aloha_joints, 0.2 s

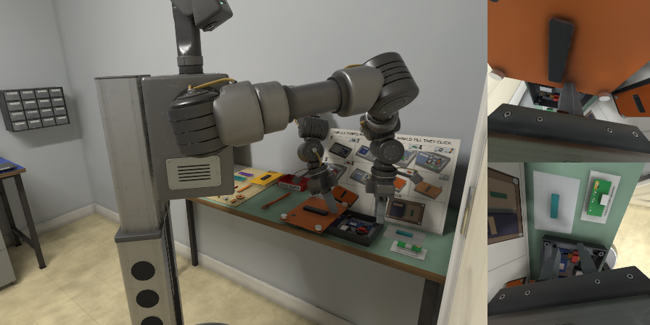R joints 101 -2 -127 75 -56 19 12, 574 -53 862, 0 -1 -100, -39 -92 1, 33. L joints 86 20 -108 117 -54 -31 131, 475 48 844, 30 -32 -90, 73 68 0, 0. Torso joints 721. Base. Camera 83 -805 1299, 11 95 -30, 99 -13 -4
[1.503, 0.354, -1.893, 2.037, -0.939, -0.537, 2.282, 0.00, 1.755, -0.036, -2.222, 1.314, -0.975, 0.336, 0.216, 0.30, 0.721, 0.000, 0.000, 0.000]

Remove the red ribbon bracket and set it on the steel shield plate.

[1.497, 0.351, -1.896, 2.028, -0.936, -0.532, 2.276, 0.00, 1.776, -0.028, -2.226, 1.403, -0.944, 0.303, -0.175, 0.26, 0.720, 0.000, 0.000, 0.000]
